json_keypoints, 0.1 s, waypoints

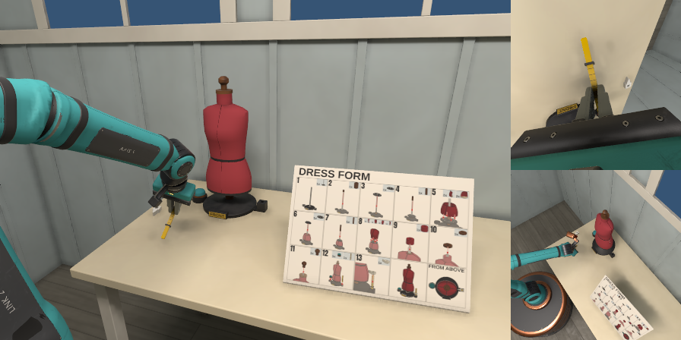R 506 -165 96, 45 15 -88, 23 93 28, 9. Base. Camera -418 -327 582, 92 -9 -37, -10 -99 -2
{"arm": {"points": [452.2, -182.6, 202.3, 502.3, -177.9, 92.5, 509.0, -151.1, 100.4]}, "base": [0.0, 0.0, 0.000]}

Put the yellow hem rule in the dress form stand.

{"arm": {"points": [439.3, -257.9, 195.6, 522.6, -268.5, 109.4, 527.4, -249.5, 114.0]}, "base": [0.0, 0.2, 0.000]}
